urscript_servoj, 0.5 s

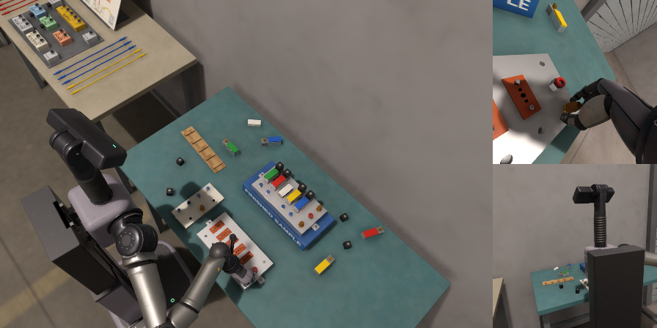R joints 121 114 44 136 -146 -90 95, 318 -393 897, 0 3 -100, 40 -92 -3, 14, tips 12 21 104, 13 58 106, 5 37 58, -9 35 51. Torso joints 796. Base. Camera 65 -663 2323, 33 39 -86, 81 -59 4
servoj([2.1104, 1.9914, 0.7695, 2.3715, -2.5499, -1.5633, 1.6618])
rq_move(210)
set_thumb([0.012, 0.021, 0.104])
set_index([0.013, 0.058, 0.106])
set_middle([0.005, 0.037, 0.058])
set_ring([-0.009, 0.035, 0.051])
set_torso([0.796])
set_base([0.000, 0.000, 0.0000])

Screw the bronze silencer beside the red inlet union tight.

servoj([1.7513, 2.1878, 1.1392, 2.1972, -1.8099, -0.7670, -0.0257])
rq_move(208)
set_index([0.012, 0.059, 0.106])
set_middle([0.005, 0.036, 0.062])
set_ring([-0.009, 0.034, 0.055])
set_base([0.000, 0.000, -0.0004])
